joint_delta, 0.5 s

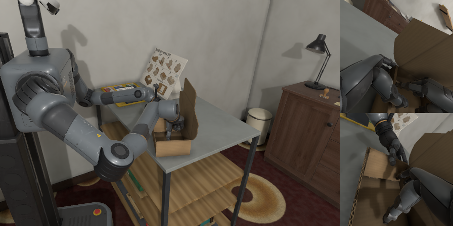R joints 46 44 -57 109 53 -53 14, 563 -1 857, 3 5 -100, 58 81 6, 71, tips 17 -13 122, 29 106 123, 6 44 75, -13 40 67. L joints 8 30 -19 113 51 -47 77, 587 83 886, 9 -95 -30, -91 -20 37, 60, tips 15 7 122, 28 -94 126, 6 -44 75, -13 -41 67. Torso joints 620. Base. Camera 307 -894 1447, 23 86 -46, 97 -23 5

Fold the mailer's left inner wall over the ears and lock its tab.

R519441479460465492526498t500500500i500500501m500500500r500500500 L502497504507487494516510t502506500i501490498m500500500r500500500 B500500500
